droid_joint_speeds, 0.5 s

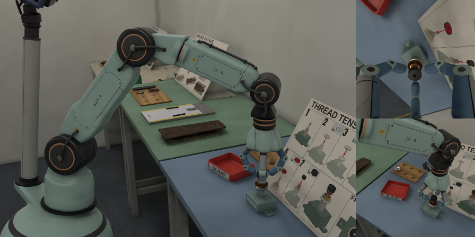R joints 52 23 84 9 67 25, 328 -413 94, -1 0 -100, 17 -99 0, 42, tips 0 -29 132, 25 14 133, -25 14 133. Torso joints 154. Base. Camera -444 -1064 661, 56 74 -36, 79 -62 -5

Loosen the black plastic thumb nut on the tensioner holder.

[0.00, 0.00, 0.00, 0.00, -0.01, 0.00, 0.78, 0.000, 0.011, -0.001, -0.008, -0.007, 0.000, 0.008, -0.005, 0.000, 0.000, 0.000, 0.000, 0.000]
